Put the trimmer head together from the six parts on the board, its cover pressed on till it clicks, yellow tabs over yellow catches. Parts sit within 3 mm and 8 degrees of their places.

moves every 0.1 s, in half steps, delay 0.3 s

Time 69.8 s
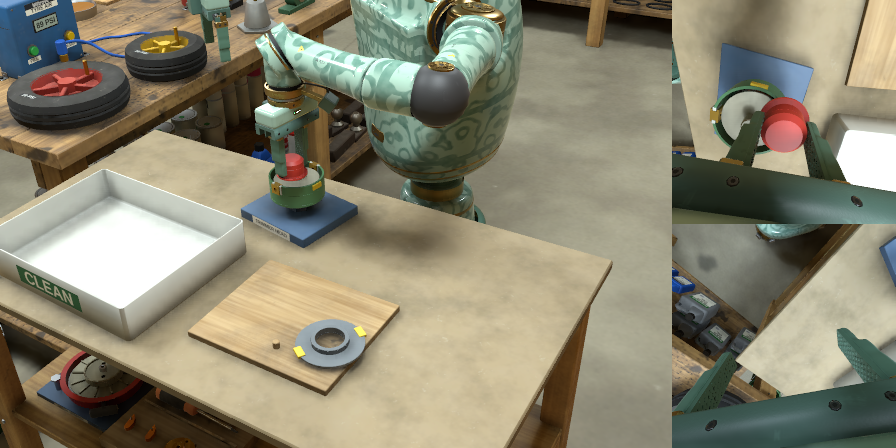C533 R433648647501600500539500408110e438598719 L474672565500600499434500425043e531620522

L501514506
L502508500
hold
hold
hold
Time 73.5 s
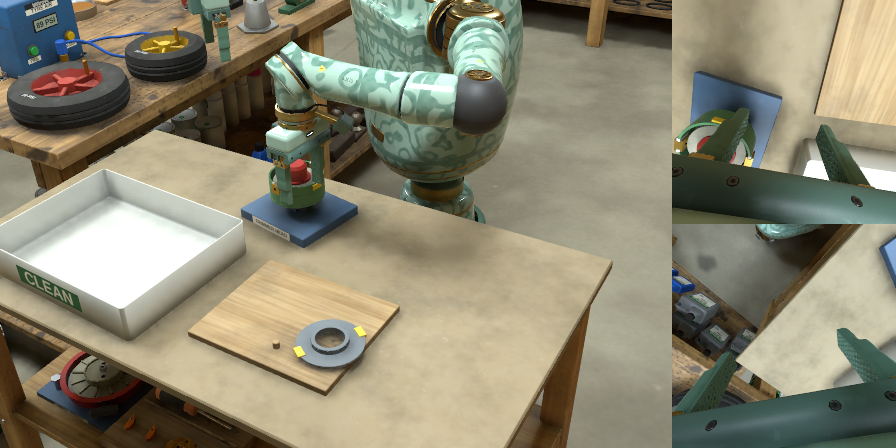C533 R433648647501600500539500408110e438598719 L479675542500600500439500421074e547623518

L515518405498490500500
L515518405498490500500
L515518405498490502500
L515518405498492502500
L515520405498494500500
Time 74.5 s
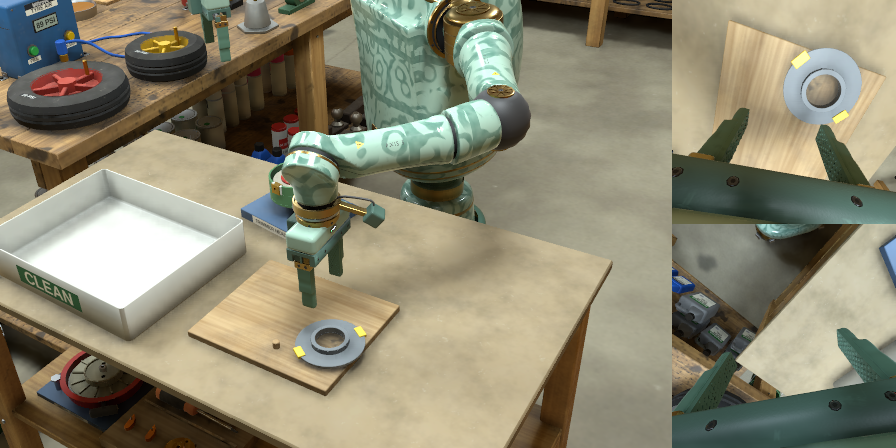C533 R433648647501600500539500408110e438598719 L487686489501600500453501412074e554629517

L499520492
L498510500
L500504502
hold
hold
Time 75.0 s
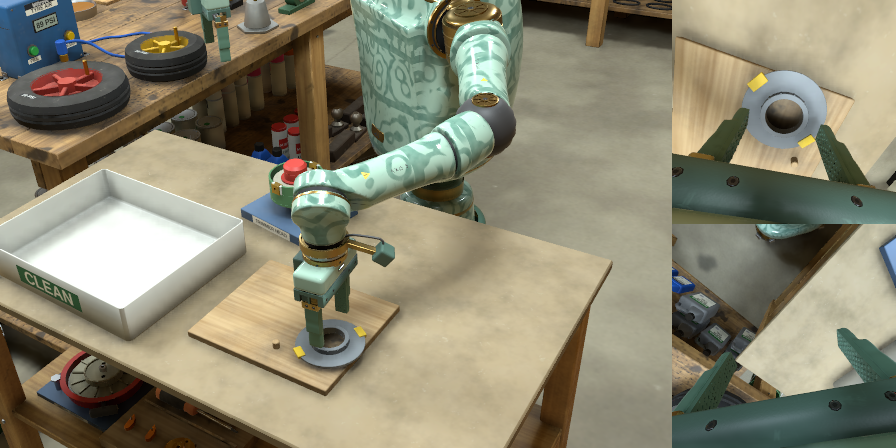C533 R433648647501600500539500408110e438598719 L489693478500600500455500411074e550632518

L498510500500508500500
L498520502500516500500
L500522502500512500500
L502520500
L500514500
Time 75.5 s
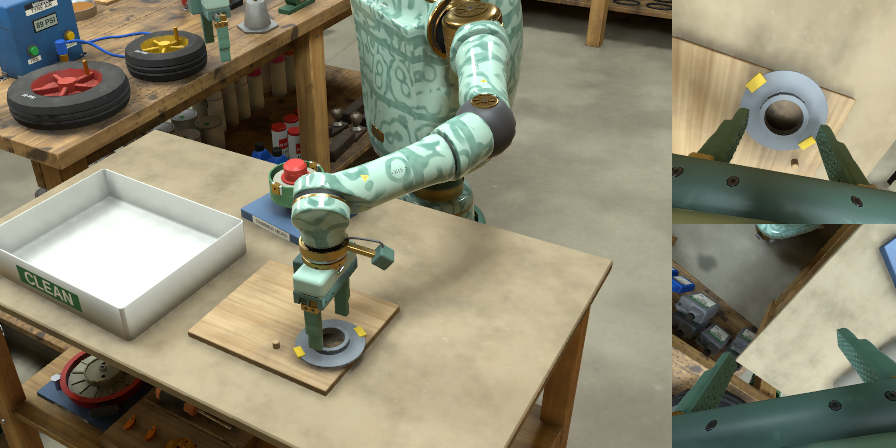C533 R433648647501600500539500408110e438598719 L489695478500600500453500412074e549633518

L500508500500500500460
L500502500500500500460
L502500500500500500460
L502498500500500500490
L500496502500500500490
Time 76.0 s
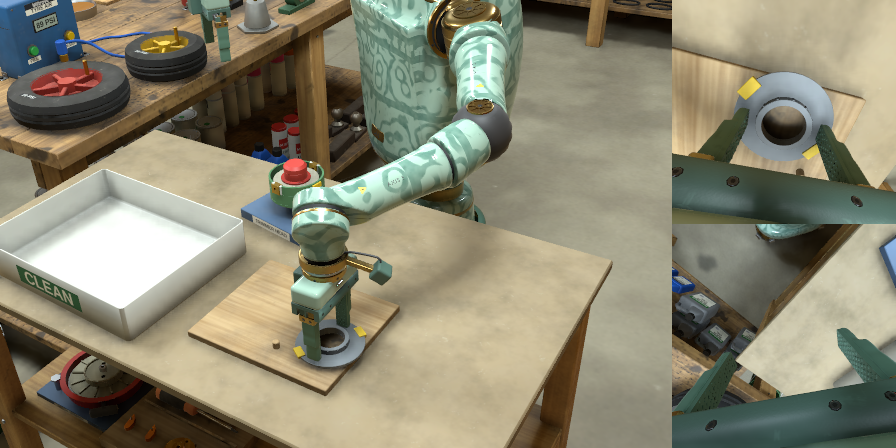C533 R433648647501600500539500408110e438598719 L488700478500600500448500415068e549635518

L500482502500500500490
L499466506500502500500
L496454532500508500500e517476495
L491452561500514500500
L489456585502518500500
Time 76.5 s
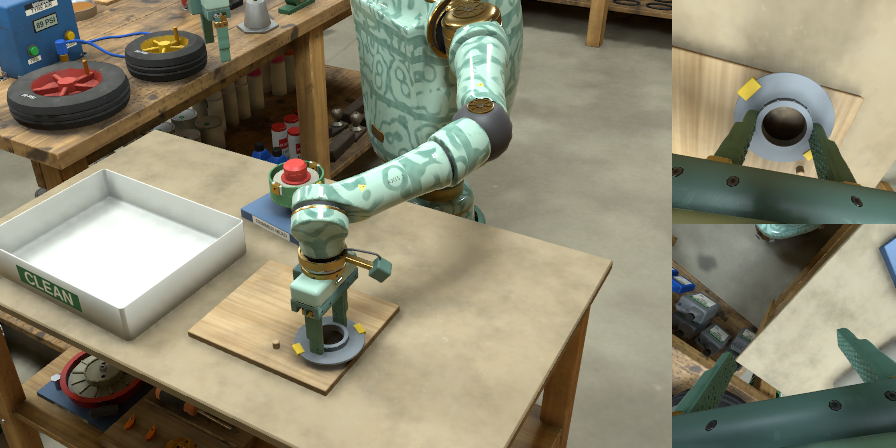C533 R433648647501600500539500408110e438598719 L488697478500600500448500415056e549634518

L487464595502522500500
L486468599502526498500
L484468601502530498500
L484468601502536500500
L484470599502540500500
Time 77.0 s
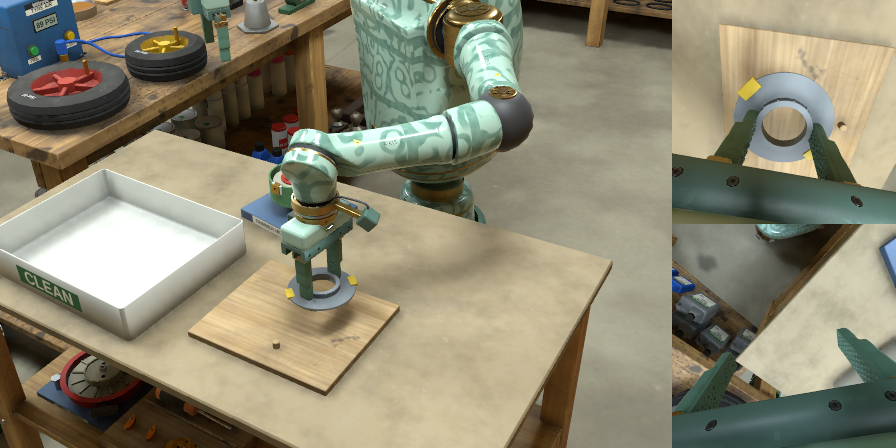C533 R433648647501600500539500408110e438598719 L486686498500600499435499424056e556629517

L484468601502542498500
L484468601502544498500
L484468601502544498500
L484470601502542500500e459482505
L484468601500540500500
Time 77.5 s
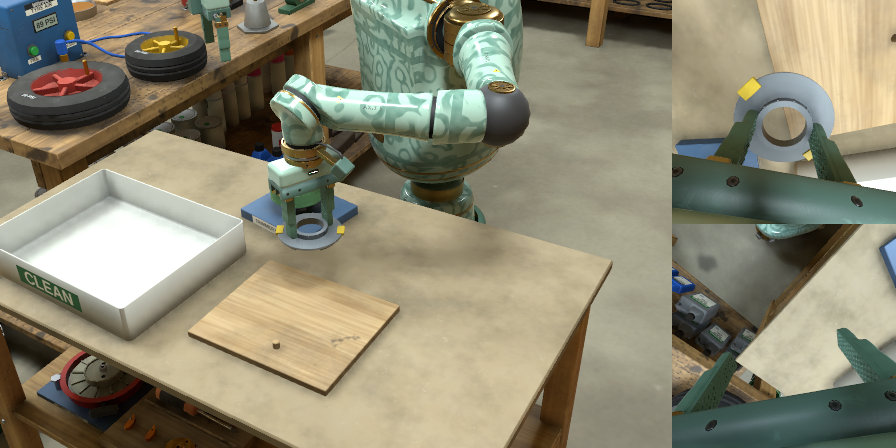C533 R433648647501600500539500408110e438598719 L481677525500600499412500453056e554627517

L486468601500536500500
L484470601502530498500
L484472599502524498500
L485482595502520500500
L487494585502518500500
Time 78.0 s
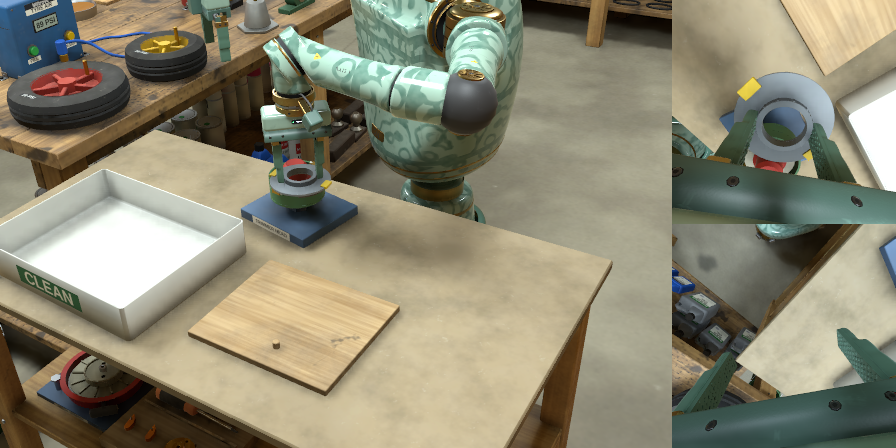C533 R433648647501600500539500408110e438598719 L477669552500600499401500488056e543623518

L491512561502512500500
L496526536500508500500
L499526514
L502518502
L502508500
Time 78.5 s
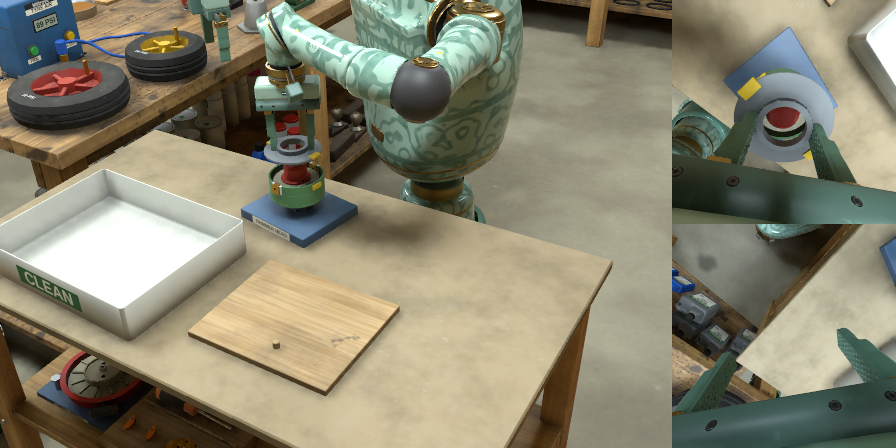C533 R433648647501600500539500408110e438598719 L474668574500600500400500504056e526620524

hold
hold
L502506500500500502500
L506514501
L506520501500500502500
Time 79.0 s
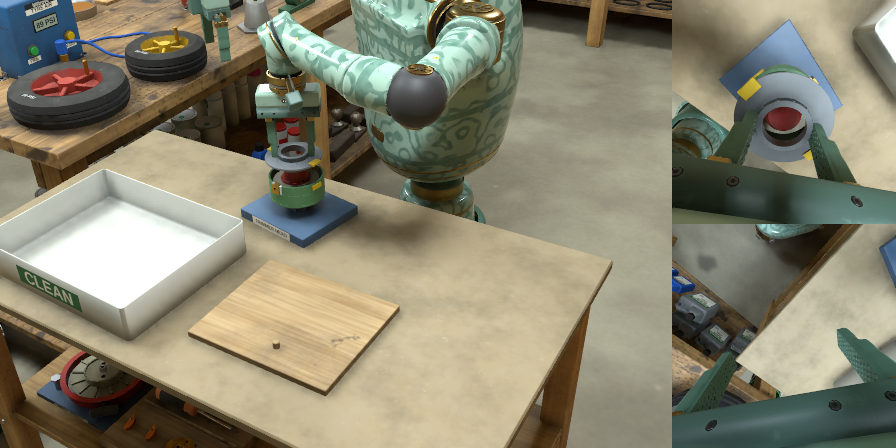C533 R433648647501600500539500408110e438598719 L474672575500600500400500505056e525622524

L502522500
L500520500
L500518500
L500514500500502500500
L502508500500504500500
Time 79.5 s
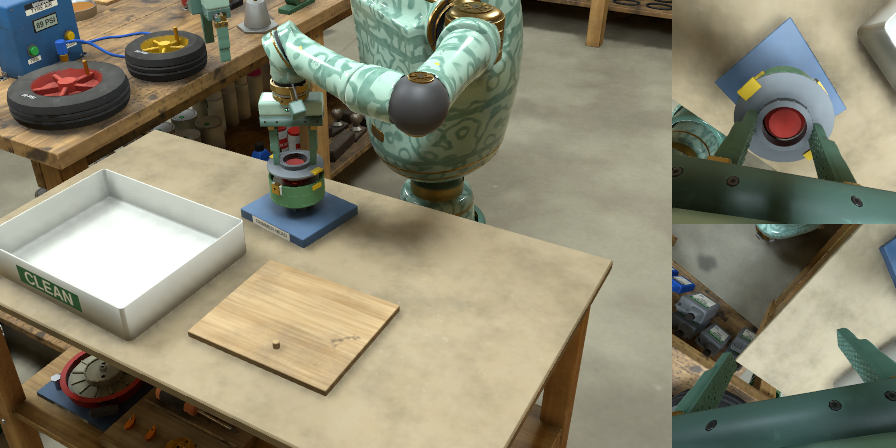C533 R433648647501600500539500408110e438598719 L474676575499600499400499505056e526625524

L502504502500506500500
L502504502500506500500
L500502500500506500500
L500502500500506500500
L500502500500506502500
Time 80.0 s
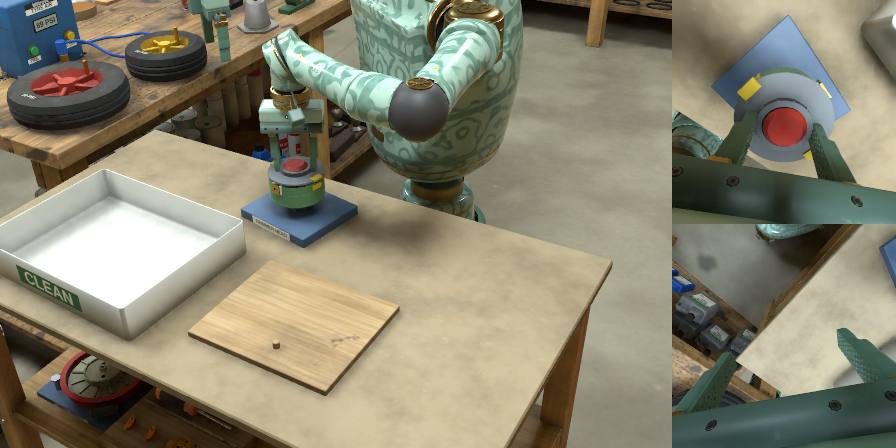C533 R433648647501600500539500408110e438598719 L474680575499600499400499508056e526628524

hold
L500502500500502500500
hold
hold
L500506500
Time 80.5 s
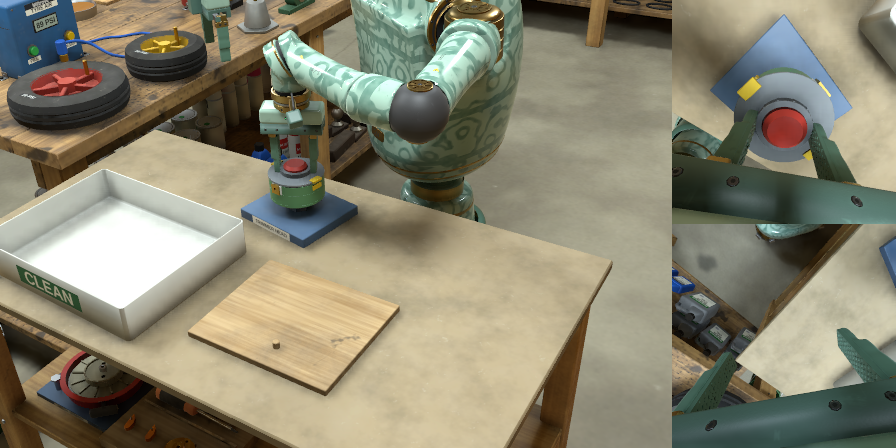C533 R433648647501600500539500408110e438598719 L474680575499600499401499513056e526628523

L500512500
L500518500
L500522500
L500524500
L500526500
hold
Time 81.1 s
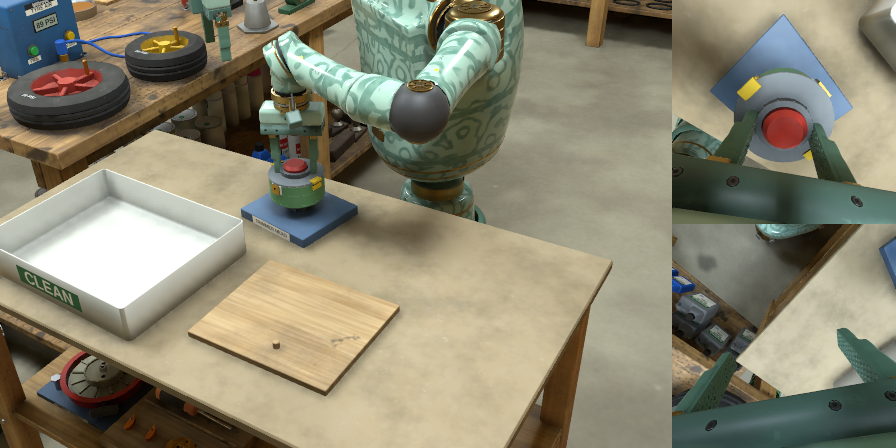C533 R433647647501600500539500408110e438598719 L474680575499600499401499513056e526629524

hold
L500514500
L500502500
L500498500
L500494500
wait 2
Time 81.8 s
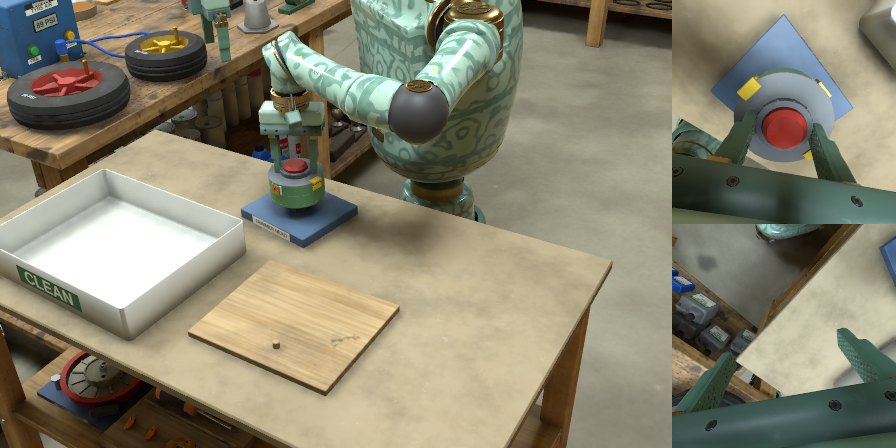C533 R433648647501600500539500408110e438598719 L474680575499600499401499513056e526629524

L500494500500500500516
hold
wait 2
L500492500500500500527
L500478500
L502460502
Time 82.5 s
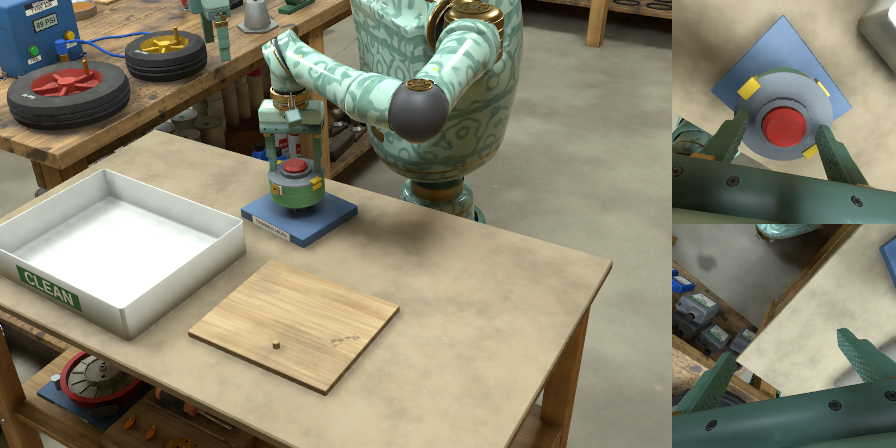C533 R433647647501600500539500408110e438598719 L474680575499600499401499513072e526628524

L506440503
L511426504
L519418506
L527424507
L531436508
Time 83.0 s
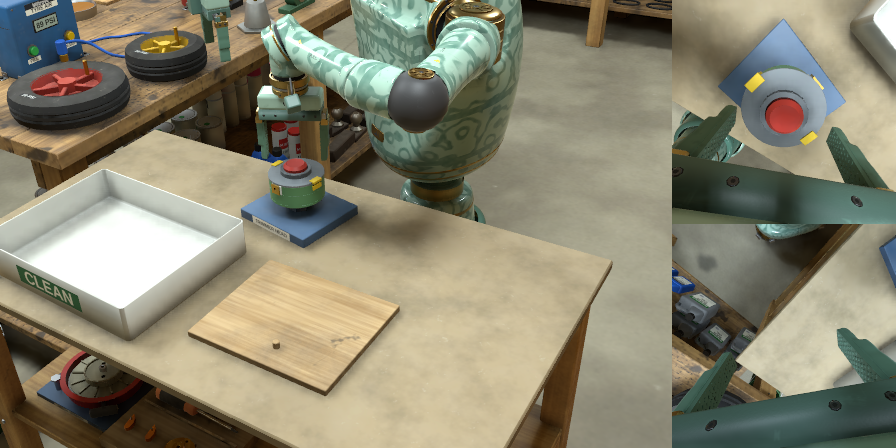C533 R433648647501600500539500408110e438598719 L474671575499600499401499513099e526622524

L527456507
L520474504
L512488502
hold
hold
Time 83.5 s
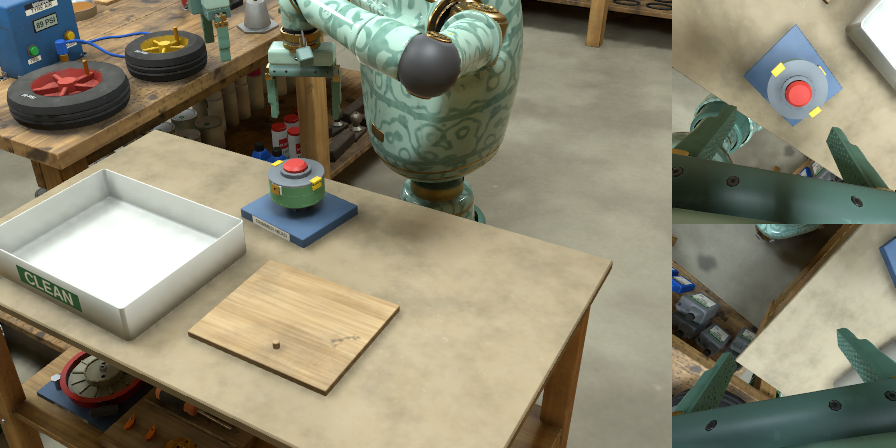C533 R433648647501600500539500408110e438598719 L481653577499600499401499513099e530610524

hold
hold
hold
hold
hold
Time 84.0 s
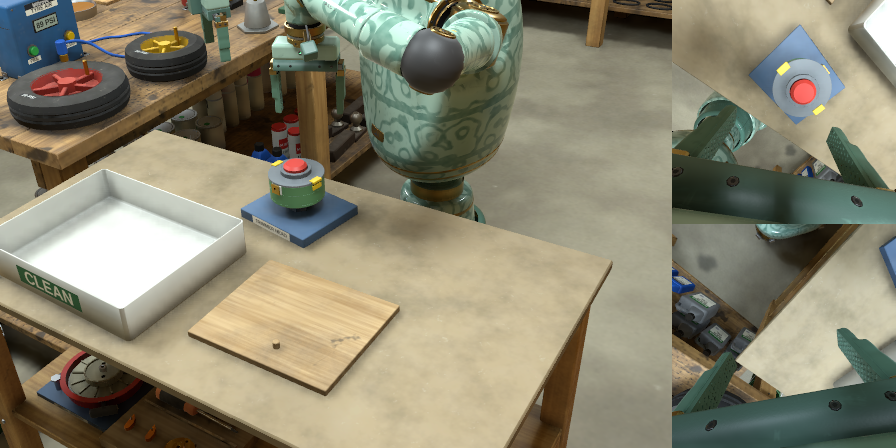C533 R433648647501600500539500408110e438598719 L482651577499600499401499513099e531608524

hold
L502498500
hold
hold
hold
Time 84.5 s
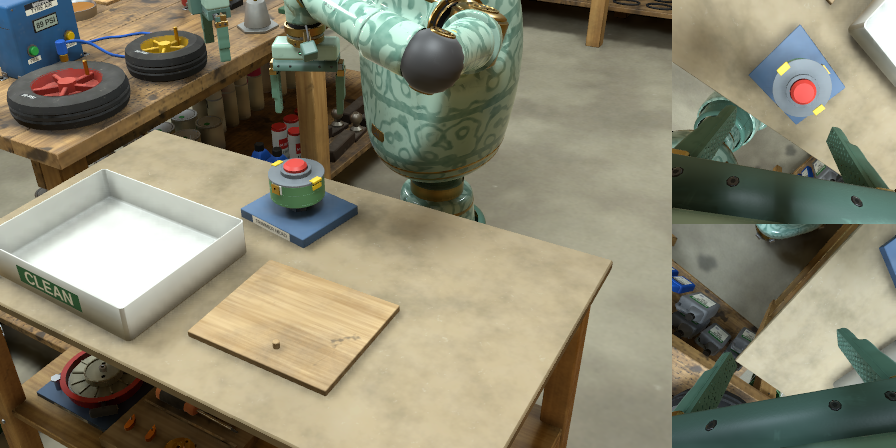C533 R433648647501600500539500408110e438598719 L482651577499600499401500513099e531609524

done
